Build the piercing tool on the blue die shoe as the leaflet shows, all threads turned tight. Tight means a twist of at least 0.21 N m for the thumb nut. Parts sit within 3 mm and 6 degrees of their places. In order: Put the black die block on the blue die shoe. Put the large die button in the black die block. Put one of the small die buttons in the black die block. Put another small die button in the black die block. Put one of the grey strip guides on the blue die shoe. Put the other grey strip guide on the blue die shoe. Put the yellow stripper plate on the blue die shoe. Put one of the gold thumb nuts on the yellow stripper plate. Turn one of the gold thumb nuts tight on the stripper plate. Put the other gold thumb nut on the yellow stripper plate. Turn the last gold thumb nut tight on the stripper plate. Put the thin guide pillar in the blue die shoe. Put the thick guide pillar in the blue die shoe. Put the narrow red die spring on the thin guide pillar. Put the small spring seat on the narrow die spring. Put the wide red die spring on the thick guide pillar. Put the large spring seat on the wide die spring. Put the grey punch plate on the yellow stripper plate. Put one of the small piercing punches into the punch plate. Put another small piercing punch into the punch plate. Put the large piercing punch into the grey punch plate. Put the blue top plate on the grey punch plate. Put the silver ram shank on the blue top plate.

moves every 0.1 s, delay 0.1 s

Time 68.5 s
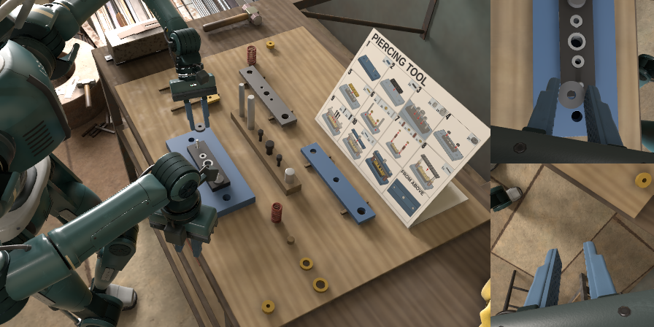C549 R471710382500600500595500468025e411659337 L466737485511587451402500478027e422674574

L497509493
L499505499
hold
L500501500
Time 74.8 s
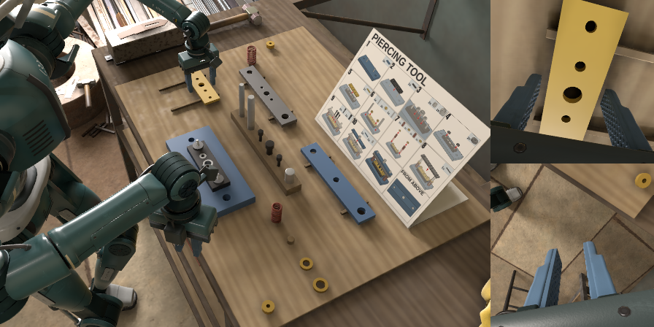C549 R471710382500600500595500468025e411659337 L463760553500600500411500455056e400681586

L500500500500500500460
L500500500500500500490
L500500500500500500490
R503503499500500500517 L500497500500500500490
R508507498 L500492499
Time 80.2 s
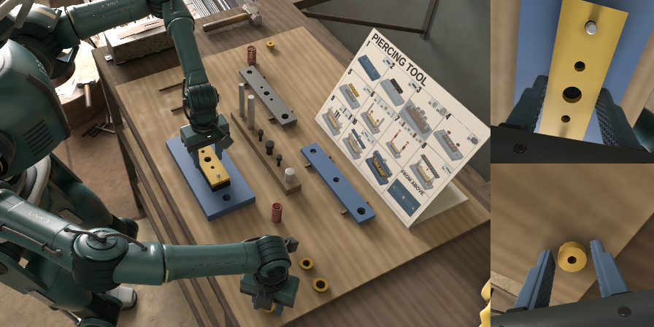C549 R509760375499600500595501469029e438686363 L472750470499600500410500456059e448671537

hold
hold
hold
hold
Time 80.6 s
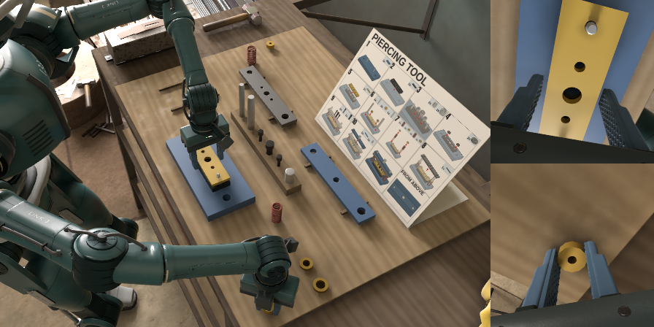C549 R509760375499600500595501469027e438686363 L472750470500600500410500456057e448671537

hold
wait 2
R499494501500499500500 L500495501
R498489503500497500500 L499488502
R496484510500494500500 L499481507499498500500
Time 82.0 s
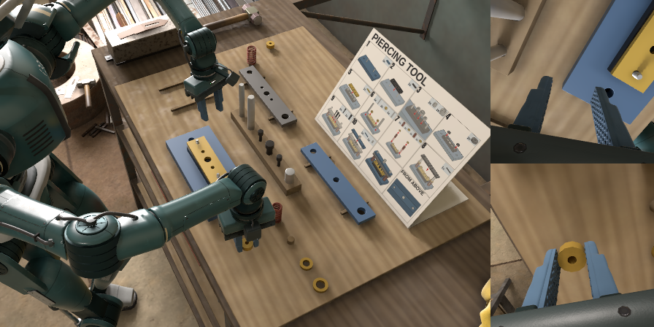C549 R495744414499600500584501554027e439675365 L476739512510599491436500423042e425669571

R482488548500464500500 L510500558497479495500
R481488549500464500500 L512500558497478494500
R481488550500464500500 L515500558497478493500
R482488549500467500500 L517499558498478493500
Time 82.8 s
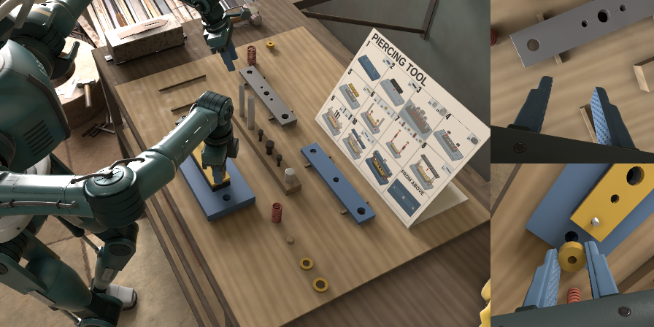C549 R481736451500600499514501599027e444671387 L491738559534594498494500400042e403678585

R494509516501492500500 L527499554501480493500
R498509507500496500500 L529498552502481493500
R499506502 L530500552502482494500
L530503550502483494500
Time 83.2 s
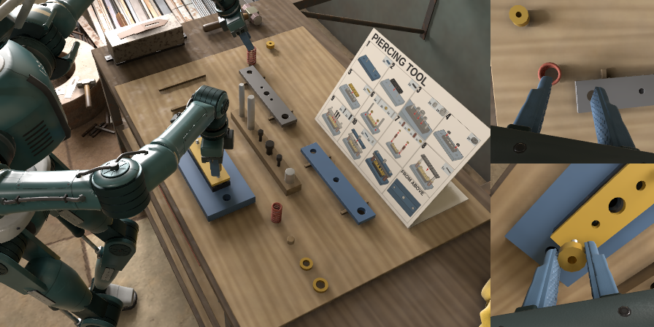C549 R479739456499600500506500600027e445673391 L504738583541590510524500403042e407677583

L529506546502486495500
L525510538502489496500
L520515528501492497500
L514518518501494497500
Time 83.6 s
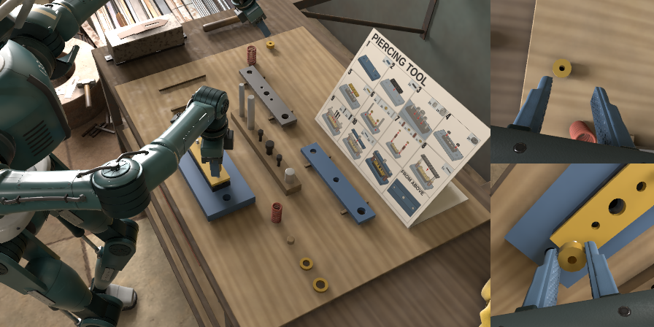C549 R479740456499600500506500600027e445673391 L515743600544588519541500409042e419680577

L508518509501496498500
L504514503501498499500
L502508499
L500503499
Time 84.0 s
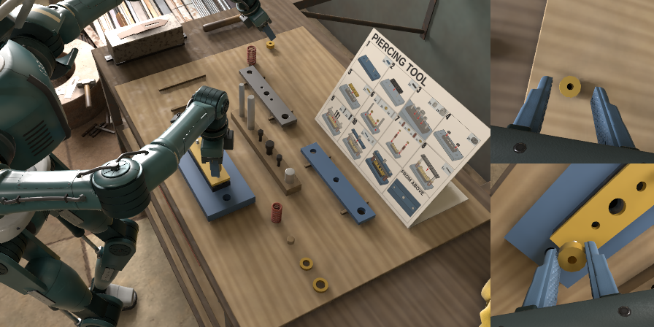C549 R479739456499600500506500600027e445673391 L517749603544587522545500411042e422683574

L500501499
hold
hold
R502503500
R504505501
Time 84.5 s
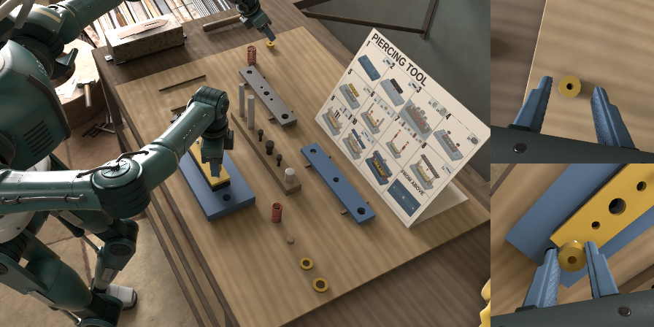C549 R480740456499600500506500600027e445673391 L517749603545587522544500410042e422683574

R503506501
R500506501
R500504500
R500503500
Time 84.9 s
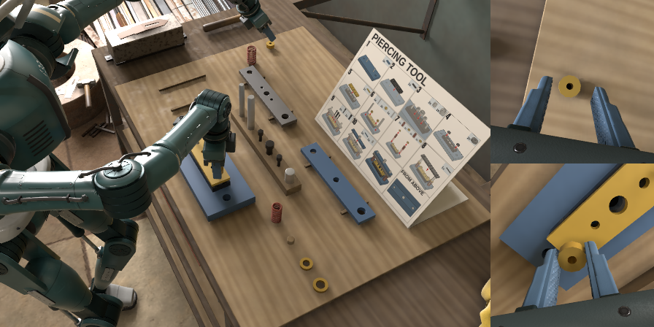C549 R480742456499600500506500600027e445674391 L517749603544587522544500410042e422683574

R500503500
R500503500
R500502500
hold
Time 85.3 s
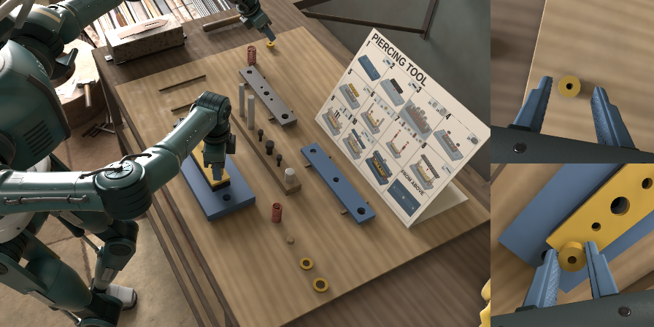C549 R480744456499600500506500600027e446675391 L517749603545587522544500410042e422683574

hold
R500501500
R500502500
R500503500
R500502500500502499500
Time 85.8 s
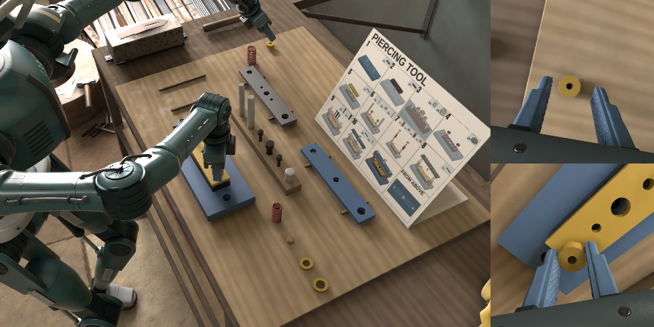C549 R480745456499600500506500600027e446676392 L517749603545587522544500410042e422683574

R500501500501513499500
R500501500501526500500
R500501500500539500500e500495503
R500501500501548500500
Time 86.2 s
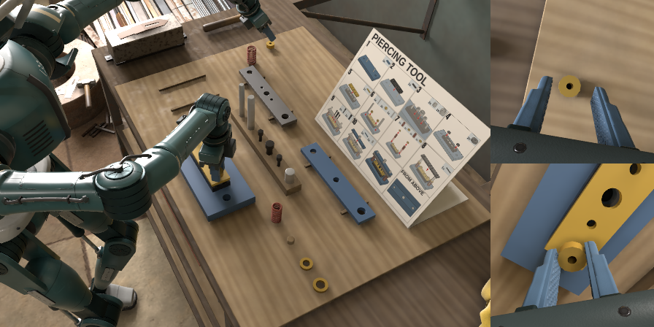C549 R480745456500600500542500591027e445674392 L517749603545587522544500410042e422683574

R500501500501552500500
R500501500500553500500
R501501500501553500500
R501501500501553500500e499493501
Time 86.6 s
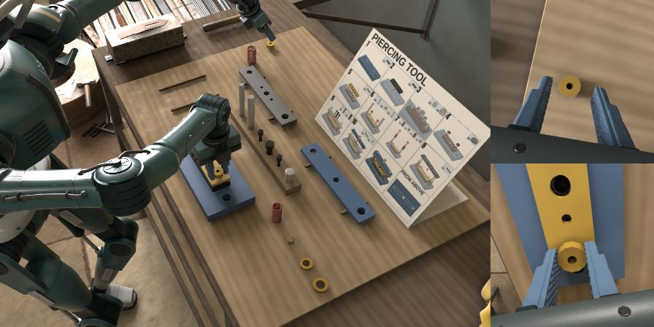C549 R480745456500600500594500533027e445673392 L517749603545587522544500410042e422683574

R501501500500553500500
R501501500500553500500
R501501500501553500500
R501501500500553500500
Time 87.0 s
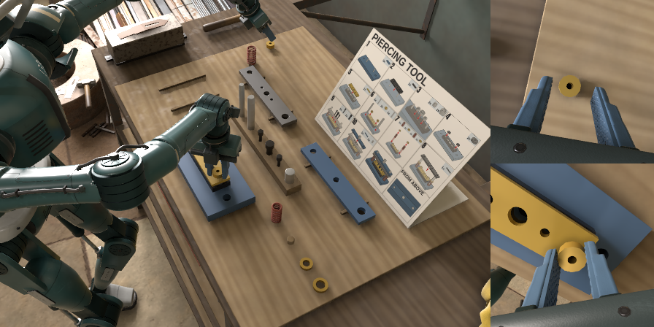C549 R480745456499600500589501454027e445670393 L517749603545587522544500410042e422683574

R501501500500553500500
R501501500500553500500e498491503
R501501500500553500500
R501501500500553499500
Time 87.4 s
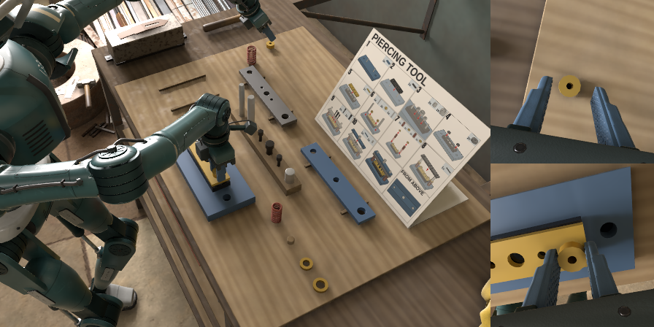C549 R480745456499600500528500404027e444667395 L517749603545587522544500410042e422683574

R501501500500553499500
R501501500501553500500
R501501500501553500500
R501501500500553500500
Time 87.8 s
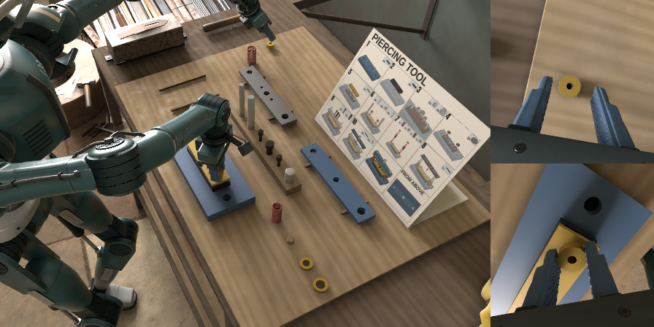C549 R480745456499600500449500414027e444664396 L517749603545587522544500410042e422683574

R501501500500553500500e497490507
R501501500500552500500
R501501499500550500500
R501501499501545499500
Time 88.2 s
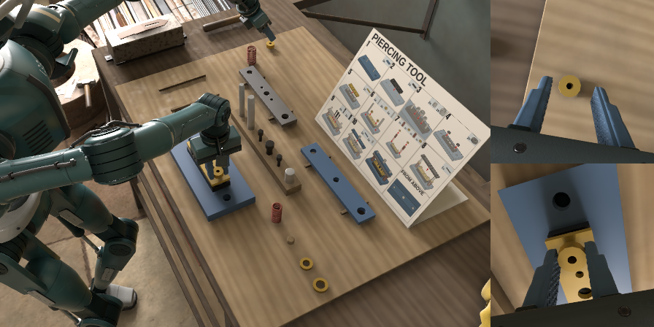C549 R480745456499600500403499475027e443660399 L517749603545587522544500410042e422683574

R501501499500537499500
R501501499500528500500
R501501499500515500500
hold
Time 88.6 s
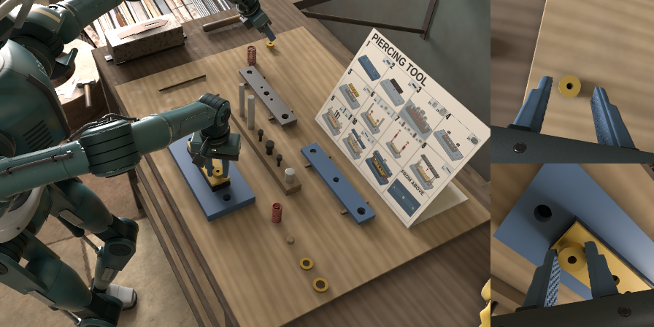C549 R480745456499600500402499517027e442658400 L517749603545587522544500410042e422683574

hold
R500500500500500500500
hold
L500500500
hold
R500500500500500500510
R500500500500500500508
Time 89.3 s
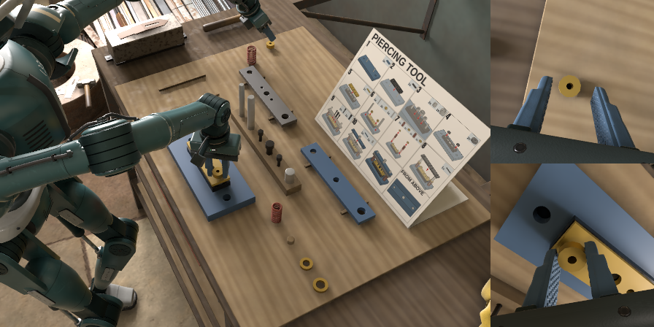C549 R480745456499600500402499518027e442658400 L517749603544587522544500410042e422683574

hold
R500500500
R500500500500499500500
R500500500500489500500
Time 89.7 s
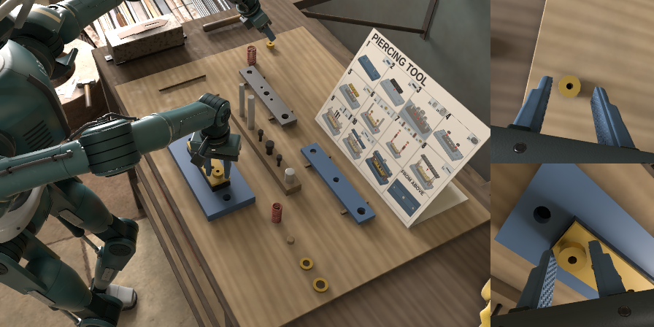C549 R480745456499600500402499518035e442658400 L517749603545587522544500410042e422683575

R501501499500477500500
R501501499500465500500
R500500500500455500500
R500500500499450499500
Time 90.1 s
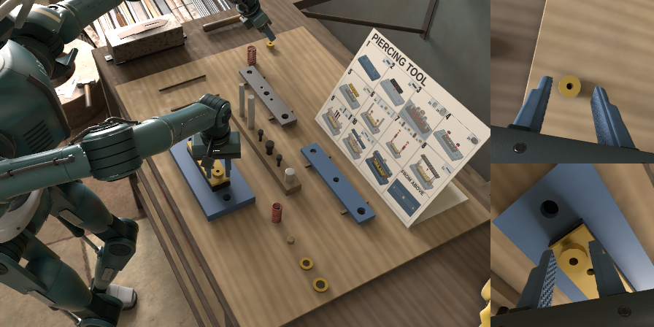C549 R480745456499600500405499468035e443661398 L517749603545587522544500410042e422683575

R500500500499449499500
R500500500500449500500
R500500500500449500500
R500501500500449500500
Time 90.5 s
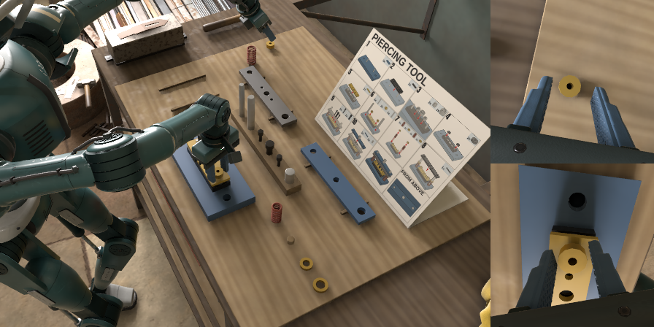C549 R481745456500600500447500415035e444664396 L517749603545587522544500410042e422683575

R500501500500448500500
R500500500500448500500
R500500500499449500500
R500500500499449500500
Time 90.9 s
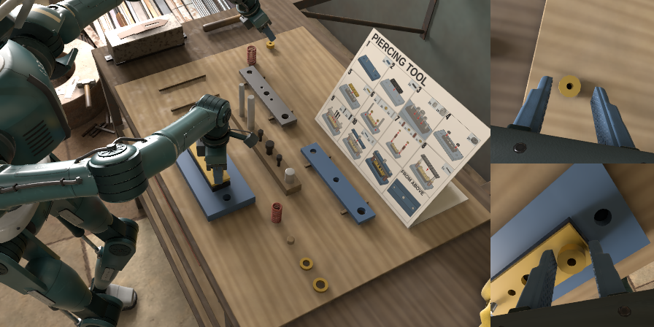C549 R480745456499600500523501403035e445668394 L517749603544587522544500410042e422683575

R500500500500449500500e500503497
R500500500500449500500
R500500500500449500500
R500500500500449500500
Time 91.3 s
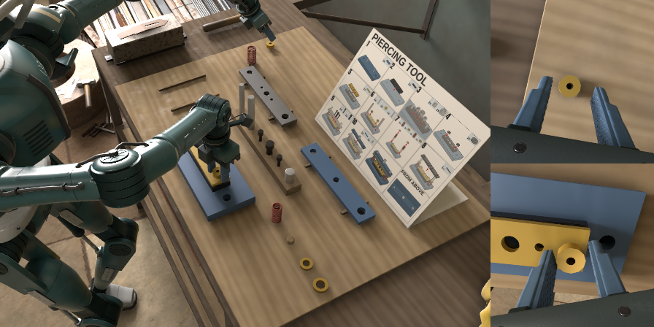C549 R480745456500600500585500448035e445671393 L517749603545587522544500410042e422683575

R500500500500449500500
R500500500500448500500
R500500500500448500500
R500501500500449500500
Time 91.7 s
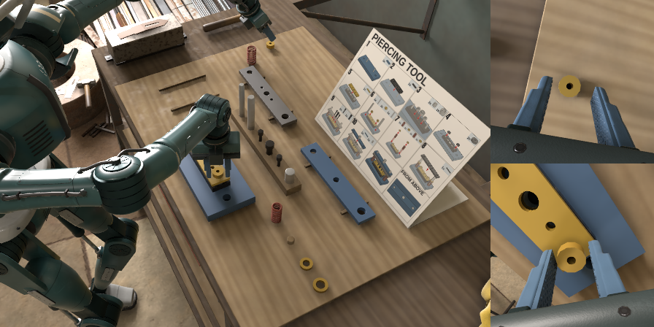C549 R480745456500600500597500524035e445673392 L517749603545587522544500410042e422683575

R500500500500449500500
R500500500499449500500e500502500
R500500500499449500500
R500500500500451500500
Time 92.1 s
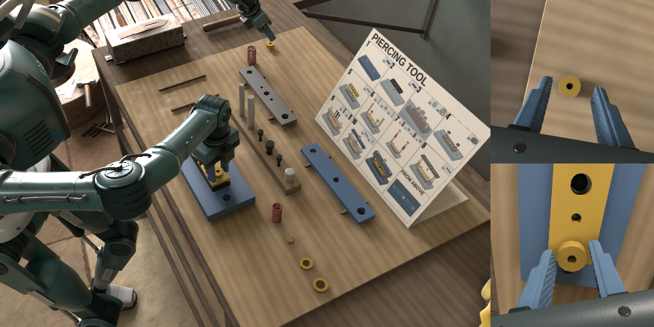C549 R480745456500600500552500585035e446675392 L517749603545587522544500410042e422682575

R500500500500454500500
R500500500500460500500
R500500501500469500500
R500500500500482500500
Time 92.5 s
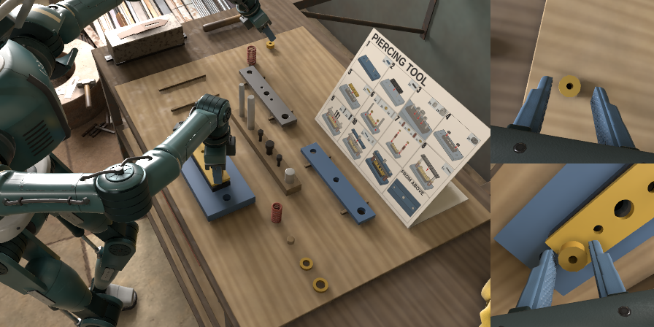C549 R481745456500600500489500599035e446677391 L517749603545587522544500410042e422683574

R500500500500493500500
hold
R500501500500500500465
hold
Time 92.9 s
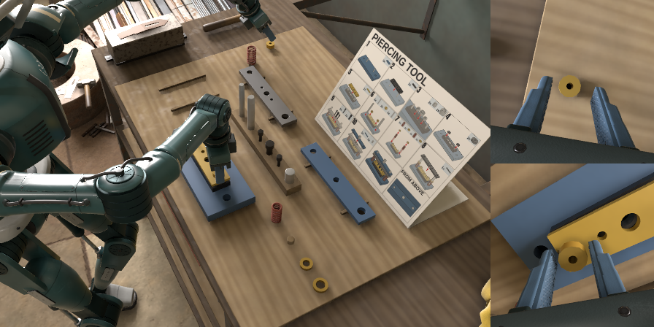C549 R481745456500600500478499598033e446677391 L517749603545587522544500410042e422683574

R500500500
hold
R500500499500501500500
R500500499500511500500
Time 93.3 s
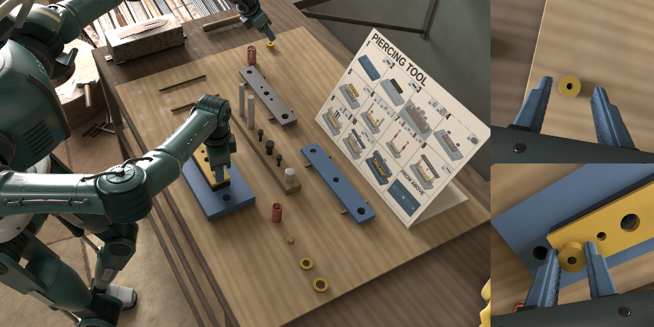C549 R480745456500600501478499598025e446677391 L517749603544587522544500410042e422683574

R500500499500524500500
R500500499500537500500e500494502
R500500500500547500500
R500500500500551500500
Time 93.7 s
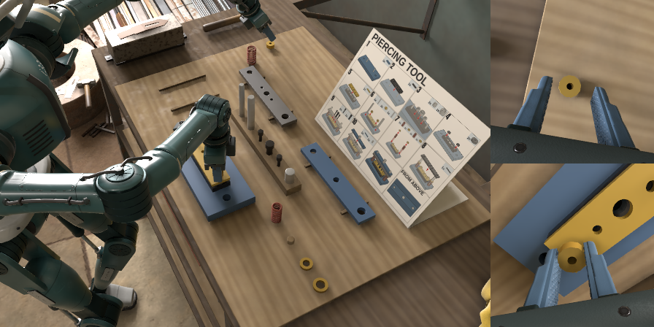C549 R480745456500600500521500598025e446675391 L517749603545587522544500410042e422682574

R500500500500552500500
R500500500500553500500
R500500500500554500500
R500500500501553500500e500493503
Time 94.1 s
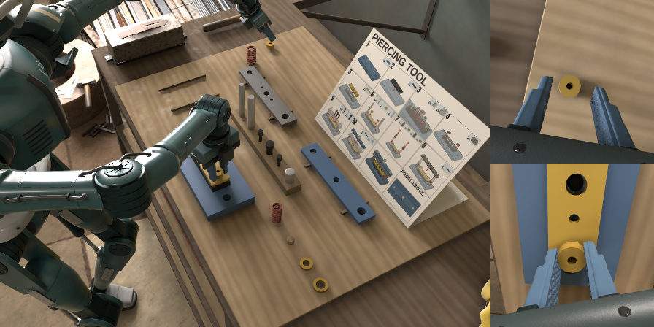C549 R480745456500600500590500543025e445674392 L517749603545587522544500410042e422682574

R500500500501552500500
R501500500501553500500
R501499501501553500500
R501499501501553500500
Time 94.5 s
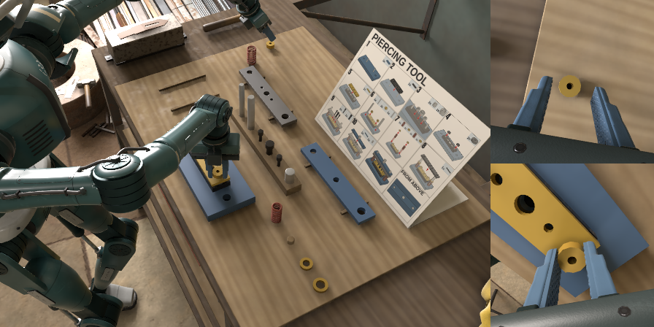C549 R480745456499600500597501475025e445671393 L517749603545587522544500410042e422683574

R501499501501553499500
R501499500501553499500
R502499500501553499500e499491504
R502499500501553499500
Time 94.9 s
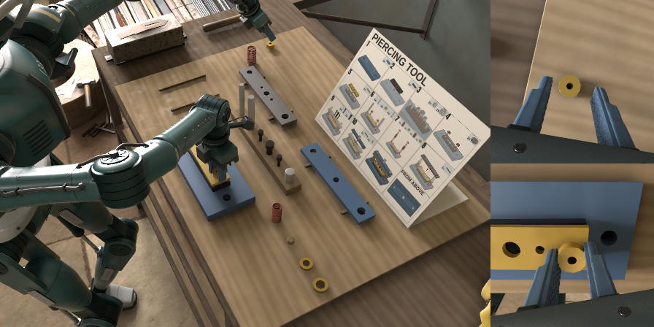C549 R480745456499600500548500412025e445668394 L517749603545587522544500410042e422683574

R502499500501553499500
R502499500501553499500
R502499500500552499500
R502499499500541499500
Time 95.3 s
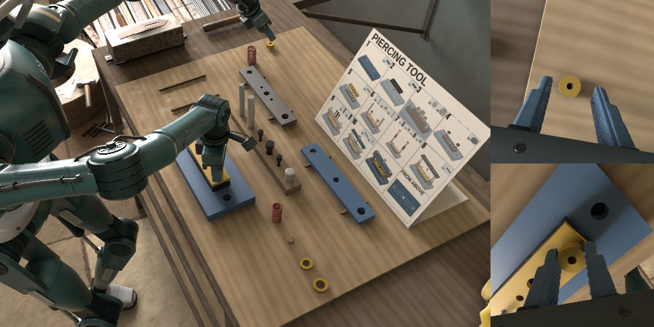C549 R480746456499600500470500405025e444666396 L517749603545587522544500410042e422683575

R502499499500527499500
R502499499500520499500
R502499499500518499500
R502499499500517499500e498494502
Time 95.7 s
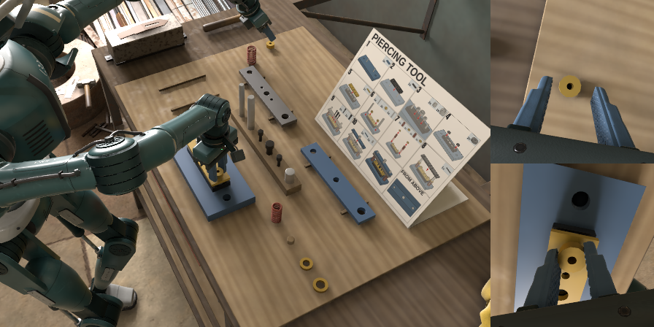C549 R480746456499600500431499427025e444664396 L517749603545587522544500410042e422683575

R502499499500518499500
R502499499500530499500
R502499499500543499500
R502499499500548499500
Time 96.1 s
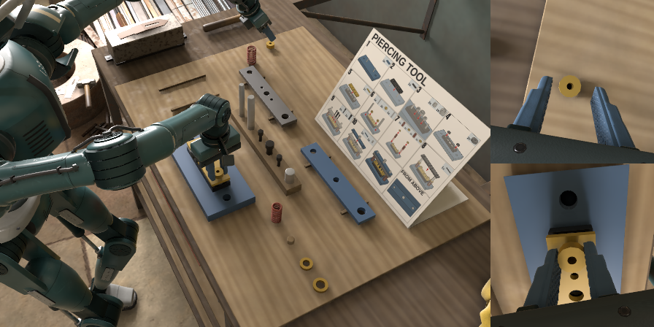C549 R480746456499600500410499457025e443662398 L517749603544587522544500410042e422683575

R501499499500546499500
R501499499500538499500
R501499499500530499500
R501499499500518499500
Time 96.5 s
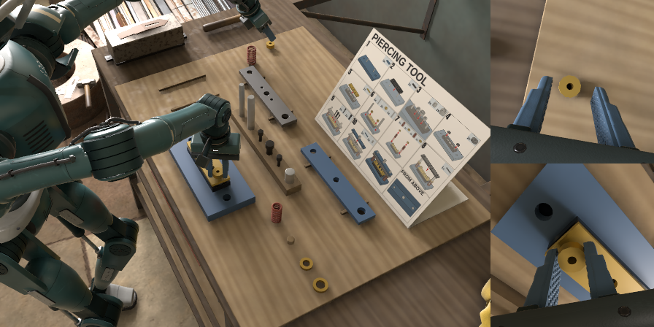C549 R480746456499600500402499519025e442659400 L517749603544587522544500410042e422683575

hold
R501499499500501499500
hold
R501499499500500499510
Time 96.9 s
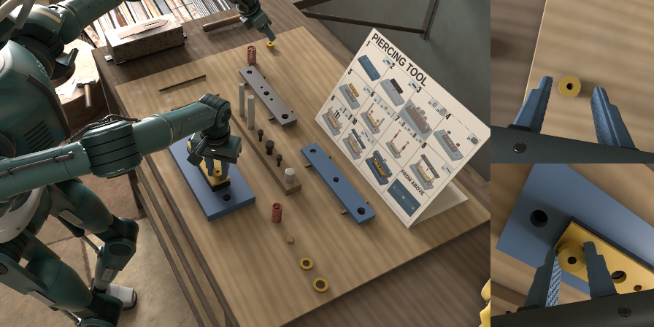C549 R480746456499600500404499529025e442659400 L517749603544587522544500410042e422683575

hold
hold
hold
R500500500500499500500
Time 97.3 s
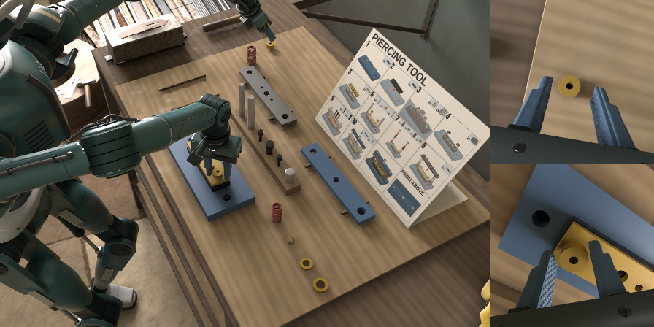C549 R481745456500600500404500530035e442658400 L517749603545587522544500410042e422683575

R500500500500489500500
R500500500500477500500
R499501500500465500500
R499501500500455500500
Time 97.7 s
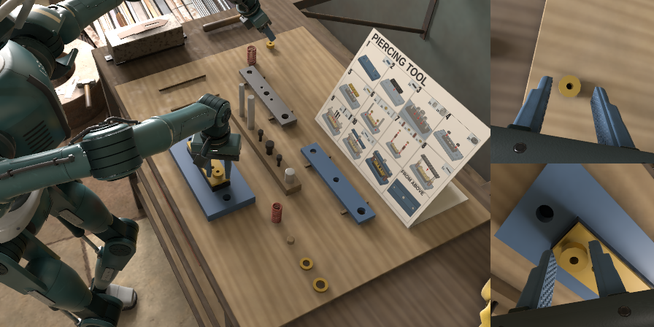C549 R480745456500600500400500497035e443660399 L517749603545587522544500410042e422683575

R500500500500450500500
R500500500500449500500
R500500500499449500500e502506497
R500500500499449500500
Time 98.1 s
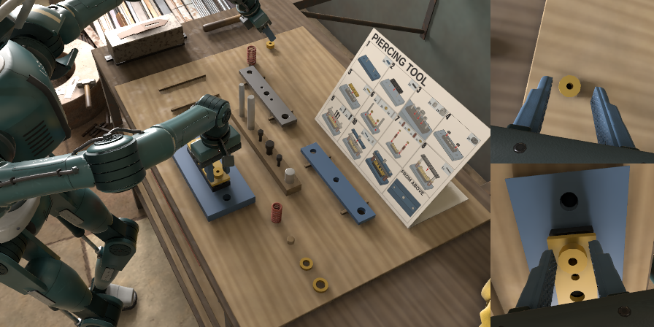C549 R480745456500600500438500421035e444664396 L517749603545587522544500410042e422683575

R500500500500449500500
R500500500500449500500
R500500500500449500500
R500500500500449500500
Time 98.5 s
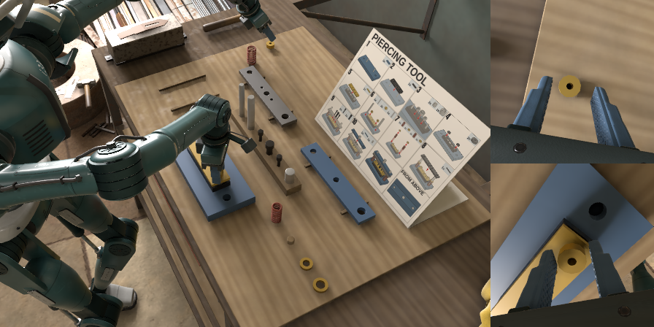C549 R480745456499600500502500400035e445667394 L517749603544587522544500410042e422682574

R500500500500449500500
R500501500500449500500
R500500501500448500500
R500500500500448499500e501504499
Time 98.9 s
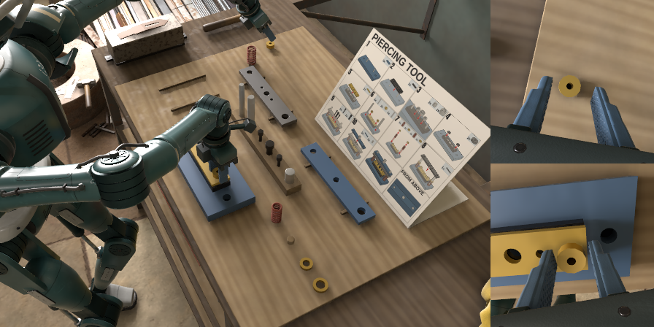C549 R480745456499600500572501431035e445671393 L517749603544587522544500410042e422682574

R500500500500449499500
R500500500499449500500
R500500500499449500500
R500500500500449500500
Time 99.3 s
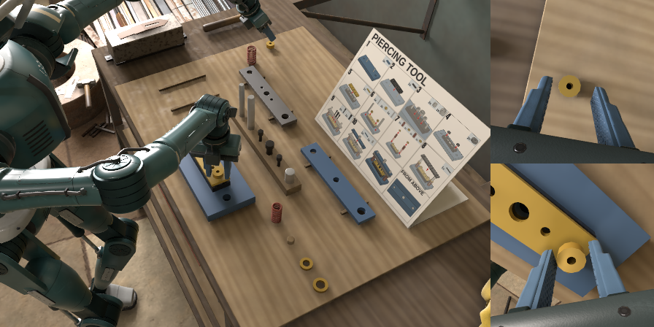C549 R481745456500600500600500502035e445673392 L517749603545587522544500410042e422683575

R500501499500449500500
R500500500500449500500
R500500500500449500500e500501499
R500500500499449500500
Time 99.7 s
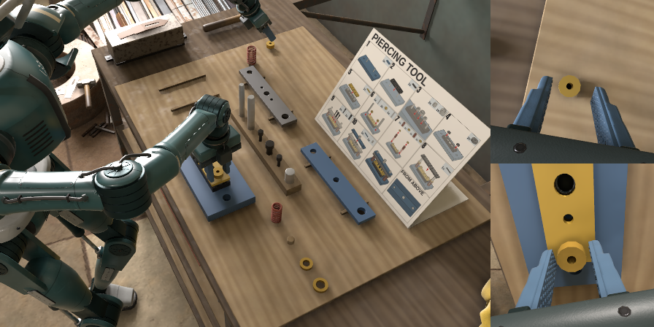C549 R481745456500600501569500572035e445675391 L517749603545587522544500410042e422683575

R500500500499448500500
R499500501500449500500
R500500500500451500500
R500500500499453500500
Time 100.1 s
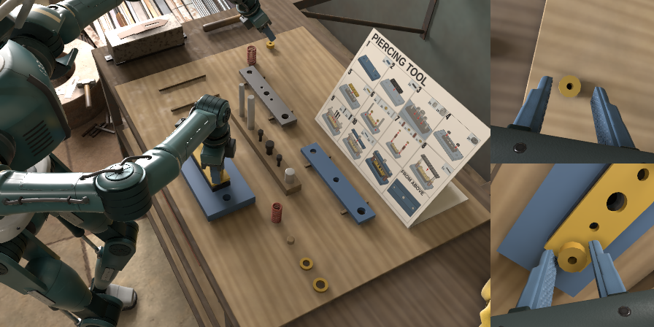C549 R480745456500600500499500600035e446676391 L517749603545587522544500410042e422683575

R500500500499460500500
R500500500500469500500
R500500500500482500500
R500500500500493500500
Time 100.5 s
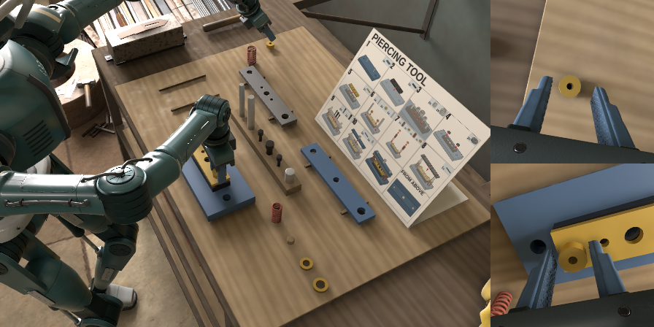C549 R480745456500600500454500589035e446677391 L517749603544587522544500410042e422683575

hold
R500500500500501500465
hold
hold
